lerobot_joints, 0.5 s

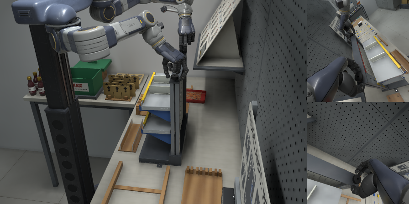R joints 45 101 -87 113 65 -82 82, 482 -153 411, -1 -1 -100, 98 -18 -1, 37, tips 15 21 125, 24 74 126, 7 72 126, -10 41 64, -22 40 58. L joints 54 97 -88 88 124 -68 -51, 483 167 410, 0 1 -100, -17 99 1, 36, tips 15 -21 124, 24 -73 125, 6 -72 125, -10 -40 63, -21 -39 57. Torso joints 833. Base. Camera 617 -1228 912, -18 85 -50, 98 18 -4
{"right_j1.pos": 45.1, "right_j2.pos": 101.3, "right_j3.pos": -87.0, "right_j4.pos": 113.3, "right_j5.pos": 65.2, "right_j6.pos": -82.0, "right_j7.pos": 81.6, "right_grip.pos": 38, "right_thumb_x.pos": 15.1, "right_thumb_y.pos": 21.2, "right_thumb_z.pos": 124.6, "right_index_x.pos": 23.5, "right_index_y.pos": 73.5, "right_index_z.pos": 126.1, "right_middle_x.pos": 6.8, "right_middle_y.pos": 72.5, "right_middle_z.pos": 125.7, "right_ring_x.pos": -9.6, "right_ring_y.pos": 40.7, "right_ring_z.pos": 63.6, "right_little_x.pos": -22.0, "right_little_y.pos": 40.0, "right_little_z.pos": 57.9, "left_j1.pos": 54.3, "left_j2.pos": 96.8, "left_j3.pos": -87.8, "left_j4.pos": 88.1, "left_j5.pos": 124.1, "left_j6.pos": -67.6, "left_j7.pos": -51.1, "left_grip.pos": 38, "left_thumb_x.pos": 15.4, "left_thumb_y.pos": -21.1, "left_thumb_z.pos": 123.8, "left_index_x.pos": 23.9, "left_index_y.pos": -72.7, "left_index_z.pos": 125.3, "left_middle_x.pos": 6.1, "left_middle_y.pos": -72.4, "left_middle_z.pos": 125.2, "left_ring_x.pos": -9.8, "left_ring_y.pos": -39.7, "left_ring_z.pos": 63.3, "left_little_x.pos": -21.5, "left_little_y.pos": -39.3, "left_little_z.pos": 57.4, "t1.pos": 832.5, "forward.pos": 0.0, "left.pos": 0.0, "turn_left.pos": 0.0}

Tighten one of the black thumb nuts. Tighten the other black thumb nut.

{"right_j1.pos": 58.0, "right_j2.pos": 93.0, "right_j3.pos": -82.1, "right_j4.pos": 107.2, "right_j5.pos": 86.8, "right_j6.pos": -60.6, "right_j7.pos": 14.2, "right_grip.pos": 39, "right_thumb_x.pos": 15.3, "right_thumb_y.pos": 21.3, "right_thumb_z.pos": 124.6, "right_index_x.pos": 22.9, "right_index_y.pos": 74.1, "right_index_z.pos": 126.0, "right_middle_x.pos": 6.8, "right_middle_y.pos": 72.5, "right_middle_z.pos": 125.7, "right_ring_x.pos": -9.6, "right_ring_y.pos": 40.7, "right_ring_z.pos": 65.6, "right_little_x.pos": -21.4, "right_little_y.pos": 38.9, "right_little_z.pos": 59.7, "left_j1.pos": 60.5, "left_j2.pos": 100.5, "left_j3.pos": -87.5, "left_j4.pos": 108.5, "left_j5.pos": 89.5, "left_j6.pos": -53.4, "left_j7.pos": 19.3, "left_grip.pos": 38, "left_thumb_x.pos": 15.6, "left_thumb_y.pos": -21.1, "left_thumb_z.pos": 123.9, "left_index_x.pos": 23.9, "left_index_y.pos": -72.9, "left_index_z.pos": 125.3, "left_middle_x.pos": 6.0, "left_middle_y.pos": -71.7, "left_middle_z.pos": 125.2, "left_ring_x.pos": -9.8, "left_ring_y.pos": -40.5, "left_ring_z.pos": 65.5, "left_little_x.pos": -20.7, "left_little_y.pos": -39.1, "left_little_z.pos": 58.6, "t1.pos": 831.4, "forward.pos": -0.1, "left.pos": 0.0, "turn_left.pos": 0.0}
